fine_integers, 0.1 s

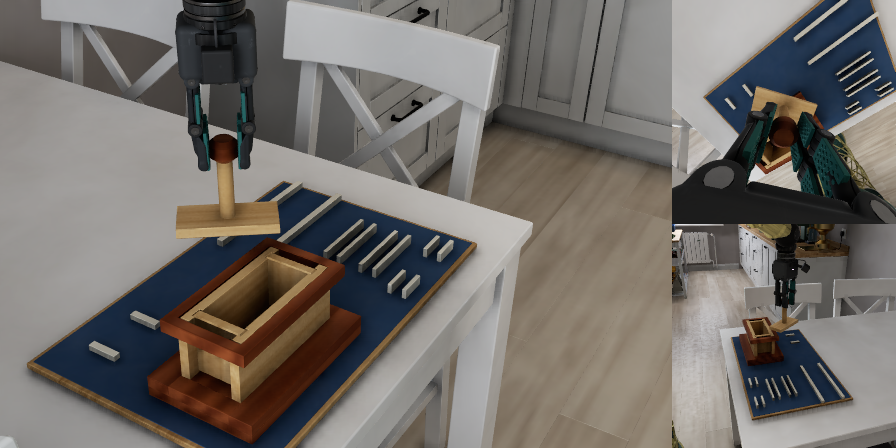R 735 -127 988, 0 -1 -100, -82 -57 1, 30. Camera 201 622 1448, 39 -76 -52, -88 -47 2
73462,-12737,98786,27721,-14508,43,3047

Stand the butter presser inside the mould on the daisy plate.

70377,-10175,98761,29666,-9711,-169,2401
